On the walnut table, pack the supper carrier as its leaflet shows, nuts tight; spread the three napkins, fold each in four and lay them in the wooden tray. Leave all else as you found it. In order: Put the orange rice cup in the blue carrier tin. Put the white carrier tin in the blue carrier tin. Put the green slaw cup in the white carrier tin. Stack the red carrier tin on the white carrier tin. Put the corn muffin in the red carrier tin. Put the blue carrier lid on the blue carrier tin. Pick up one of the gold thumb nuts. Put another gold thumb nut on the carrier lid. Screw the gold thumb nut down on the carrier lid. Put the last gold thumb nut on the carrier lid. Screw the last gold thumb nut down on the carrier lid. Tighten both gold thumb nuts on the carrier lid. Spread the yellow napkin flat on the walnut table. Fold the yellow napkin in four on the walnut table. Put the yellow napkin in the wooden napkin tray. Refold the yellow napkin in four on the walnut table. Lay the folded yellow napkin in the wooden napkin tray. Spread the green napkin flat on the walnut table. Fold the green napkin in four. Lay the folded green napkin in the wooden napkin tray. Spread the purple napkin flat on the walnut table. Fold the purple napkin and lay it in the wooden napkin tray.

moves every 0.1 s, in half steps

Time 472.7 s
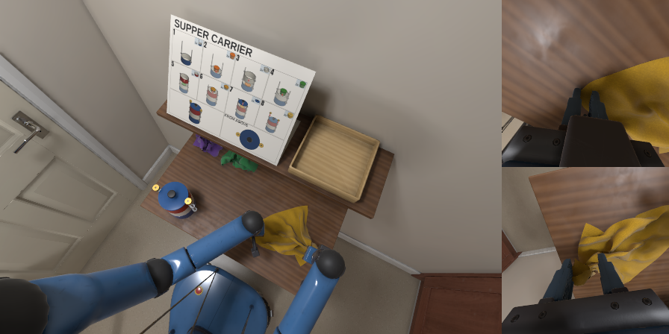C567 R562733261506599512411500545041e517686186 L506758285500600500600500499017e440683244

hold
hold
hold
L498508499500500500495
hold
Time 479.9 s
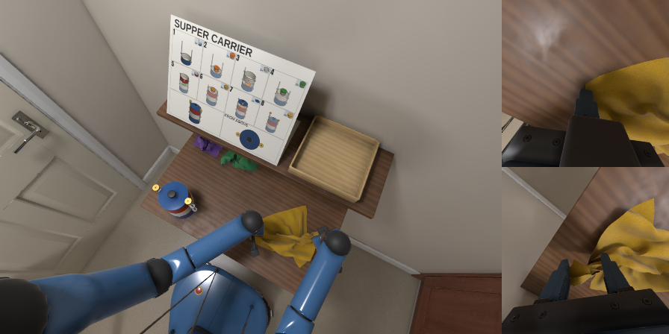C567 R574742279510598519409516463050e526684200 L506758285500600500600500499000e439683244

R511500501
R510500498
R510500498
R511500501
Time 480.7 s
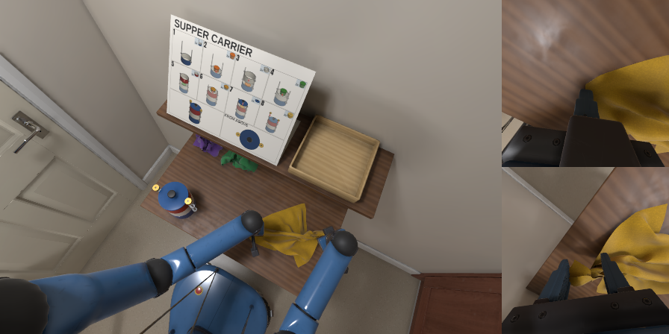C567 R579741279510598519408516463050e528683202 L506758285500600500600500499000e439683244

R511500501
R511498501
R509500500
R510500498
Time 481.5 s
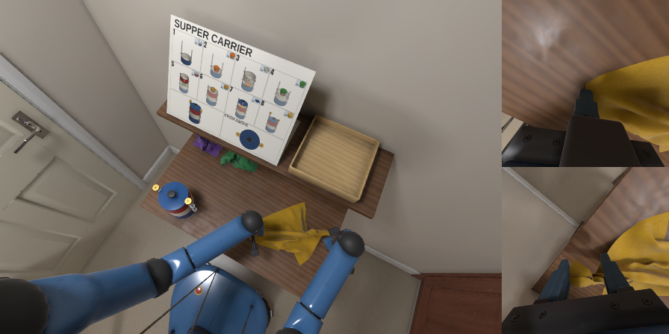C567 R584741279510598519408516463050e531682203 L506758285500600500600500499000e439683244

R511500501
R512498499
R512498499
R512500499
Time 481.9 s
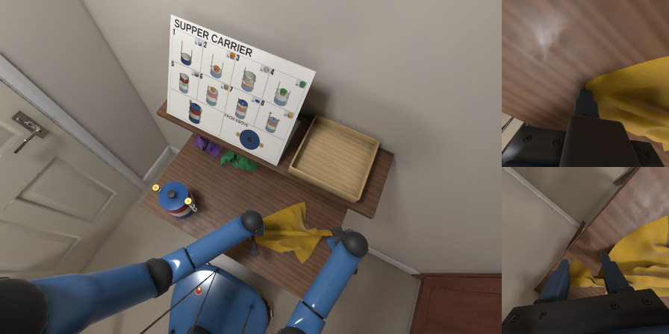C567 R586741279510598519409516463050e532682204 L506758285500600500600500499000e439683244

R511500501
R509498500
R510498498
R512500499
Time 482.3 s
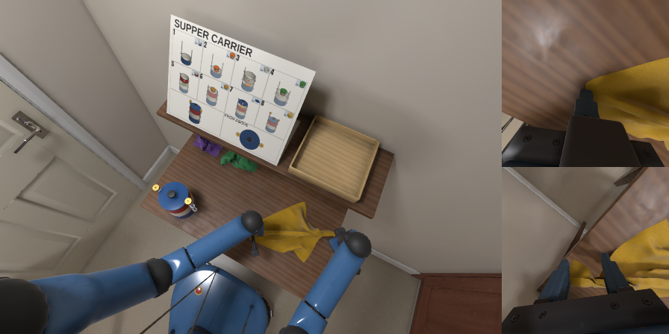C567 R588741278510598519408516463050e533682205 L506758285500600500600500499000e439683244

R511500501
R511498501
R512498499
R512500499
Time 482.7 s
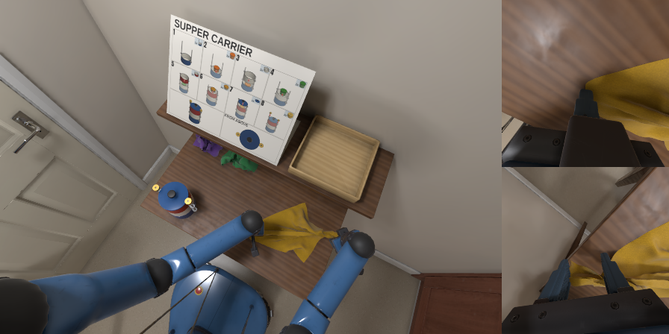C567 R591741278510598519408516463050e534681205 L506758285500600500600500499000e439683244

R511500501
R511500501
R512500499
R512498499
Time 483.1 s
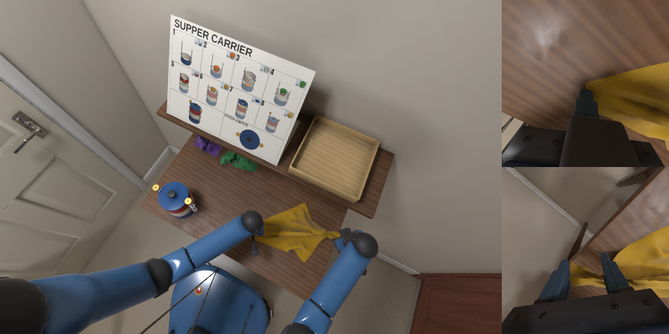C567 R593741278510598519409516463050e536681206 L506758285500600500600500499000e439683244

R511498501
R511498501
R512498499
R512500499
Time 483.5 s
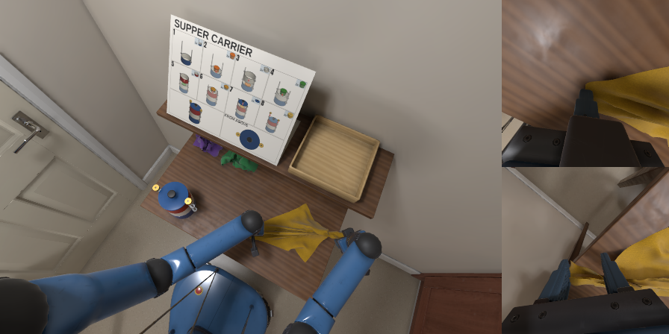C567 R596741278510598519408516463050e537680207 L506758285500600500600500499000e439683244

R512500499
R512500499
R511498501
R511498501
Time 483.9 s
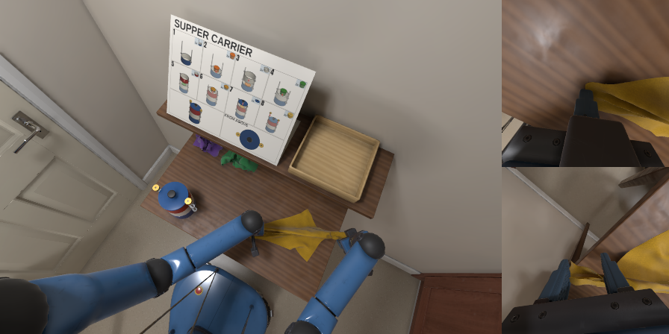C567 R598741278510598519409516463050e538679208 L506758285500600500600500499000e439683244

hold
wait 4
R502500501
R504498500 L496508498
R509496500
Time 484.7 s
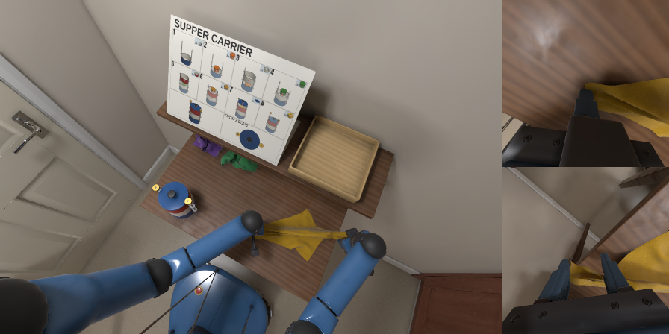C567 R599740277510598519409516463050e539679208 L506758285500600500600500499000e439683244

R509496500
R509498500
R509498500
R509496500
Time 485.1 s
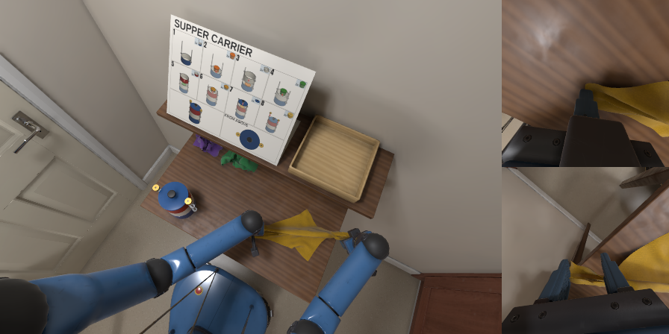C567 R601740277510598519409516463050e540679208 L506758285500600500600500499000e439683244

R509496500
R509496500 L496508498
R511496501
R510496502
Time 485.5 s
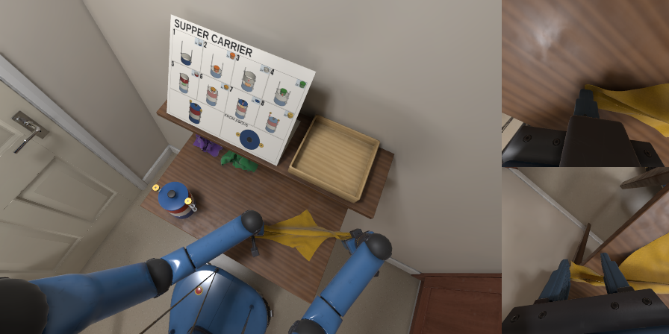C567 R602739277509598519409516463050e541678209 L506758285500600500600500499000e439683244

R510496502
R511496501
R512496499
R509496500
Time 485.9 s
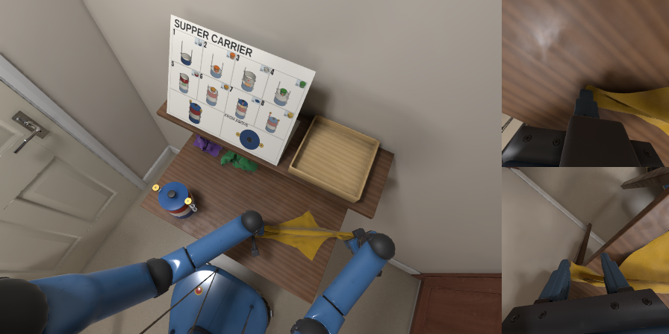C567 R604738277509598519409516463050e542678209 L506758285500600500600500499000e439683244

R509496500
R511496501
R511496501
R509496500
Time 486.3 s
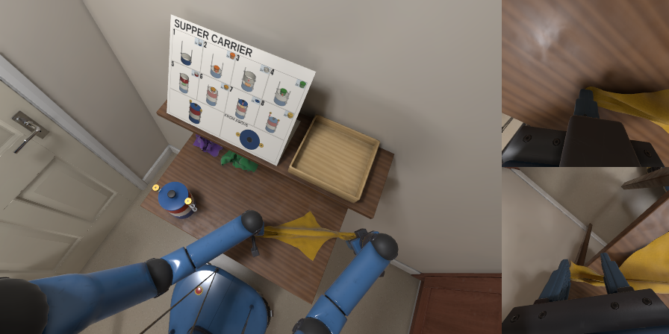C567 R606738277509598518409516463050e543677210 L506758285501600500600499499000e440683244

R508496502
hold
R505498503
hold
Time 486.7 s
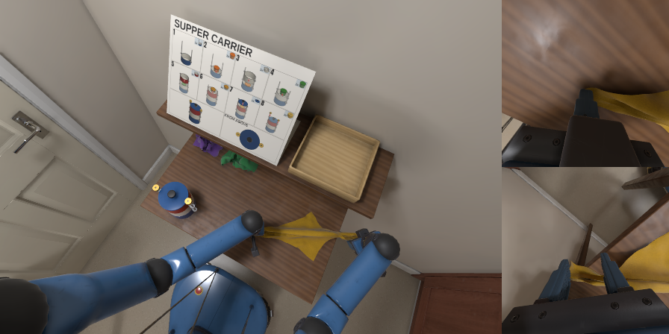C567 R607738277509598519409516463049e544677210 L506758285501600500600499499000e440683244

hold
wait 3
R499500502
R495500502
R489500504
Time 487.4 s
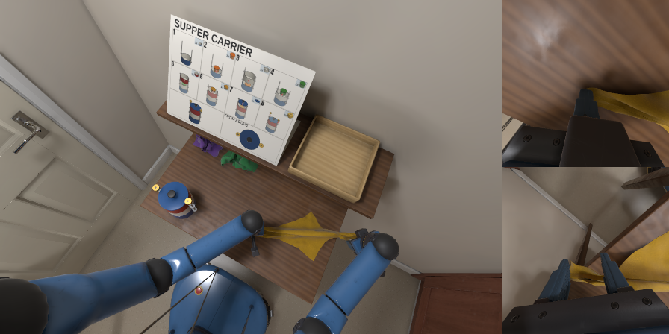C567 R606738277509598518409516463050e543677210 L506758285501600500600499499000e440683244

R484500506
R477502507
R472502507
R468504507 L495506497
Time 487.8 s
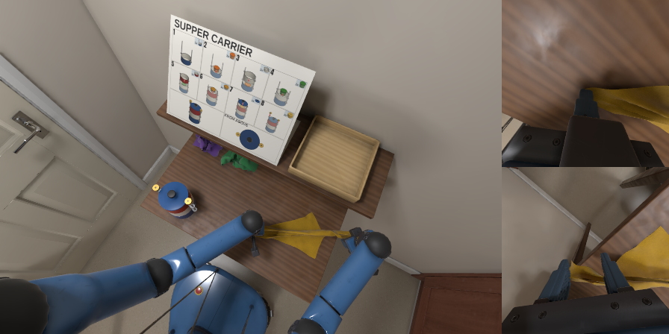C567 R601738278510598519408516463050e540678209 L506758285500600500600500499000e440683244

R467502509 L495502497499500502510
R467504509 L496496498499500502507
R468504507 L498490499499500502509
R473502505 L500486500502498501500
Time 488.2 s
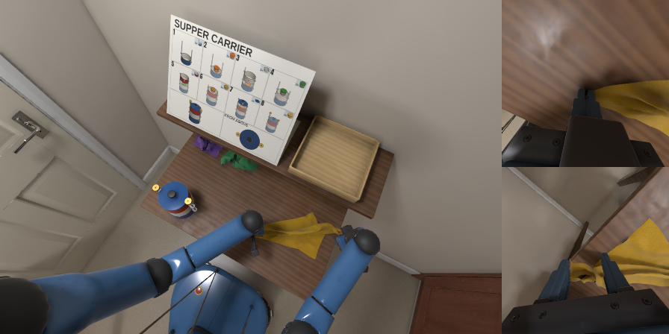C567 R593739280510598519408516463050e537680208 L505757285499600499600501499004e439683244

R479502503 L501484498502494501513
R484502501 L502486496500488500500
R490502502 L504488500500484500509
L504490500500484500500
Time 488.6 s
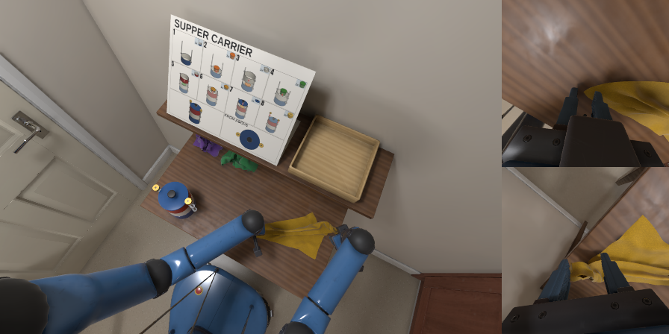C567 R590739280510598519408516463050e535681207 L506754285499600500600501508026e439683244

L504490500500482500509
L505490498500482500500
L507490499500482500509
L505490498500482500500
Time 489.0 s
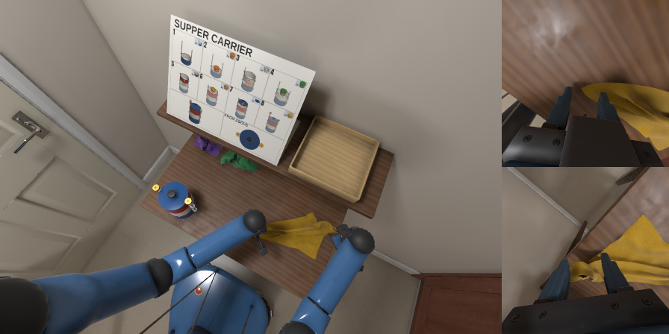C567 R590739281510598519408516463050e535681207 L507752285499600500598501522044e440683244

L504490500500482500500
L503492499500488500500
L503496499500492500500
hold
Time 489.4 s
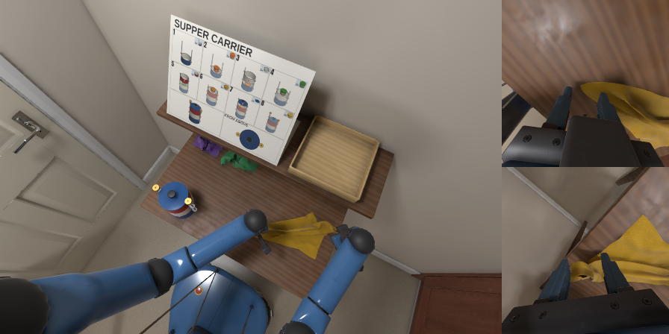C567 R590739281510598519408516463050e535681207 L508750285499600500595501530044e440683244

L500500500500500500503
hold
hold
hold
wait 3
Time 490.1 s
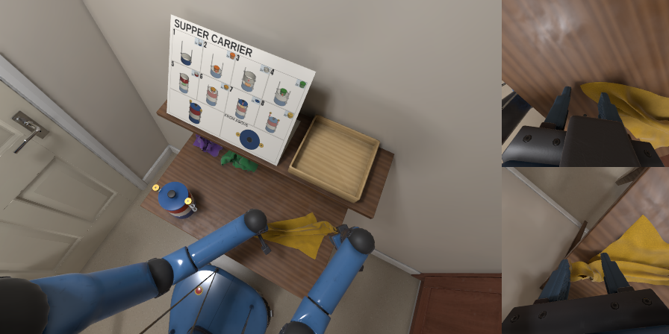C567 R590739281510598519408516463050e535681207 L508750285499600500595501530047e440683244

L500500500500504500500
L502500501500508500500
L504500500500514500500
L505500498500518500497
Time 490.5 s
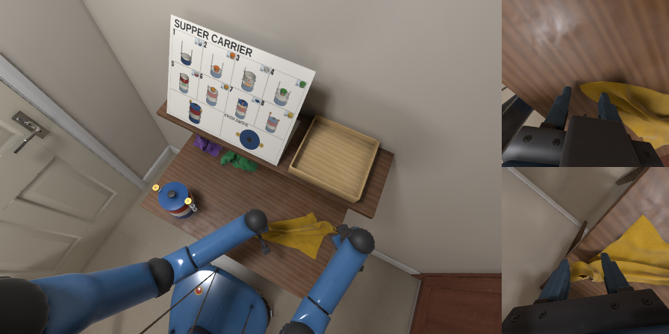C567 R590739281510598519408516463050e535681207 L508750285499600500597501524047e441683244

L505500498500524500500
L506502501500530500500
L506502501500532500500
L507502499500530500500
